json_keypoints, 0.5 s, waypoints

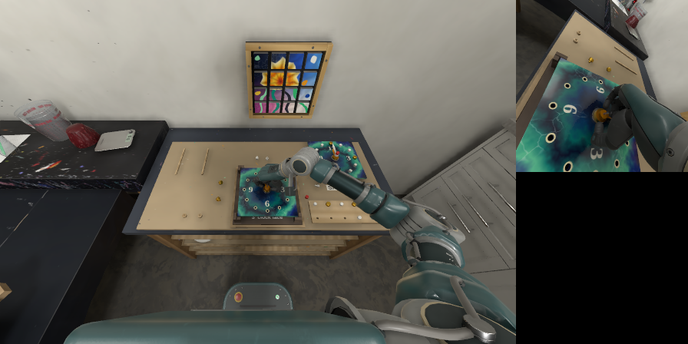R 476 -39 858, 0 0 -100, 31 95 0, 18, tips 17 24 106, 17 70 108, 7 44 70, -10 40 62, -22 40 56. Base. Head 0 54. Camera 126 -4 1453, 59 0 -81, 0 -100 0
{"arm": {"points": [475.9, -39.7, 978.3, 470.4, -57.6, 858.2, 482.4, -21.2, 858.4], "thumb": [17.5, 23.6, 106.3], "index": [17.0, 70.1, 107.9], "middle": [6.6, 43.7, 70.4], "ring": [-10.2, 40.4, 62.4], "little": [-21.9, 40.0, 55.9]}, "base": [0.0, 0.0, 0.000], "head": [-0.001, 0.941]}

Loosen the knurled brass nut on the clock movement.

{"arm": {"points": [475.1, -40.0, 978.8, 466.5, -55.9, 858.6, 485.1, -22.7, 858.9], "thumb": [17.9, 23.4, 106.3], "index": [17.1, 70.1, 107.5], "middle": [6.6, 43.7, 73.9], "ring": [-10.1, 39.9, 66.3], "little": [-20.8, 38.7, 59.4]}, "base": [0.0, 0.1, 0.000]}
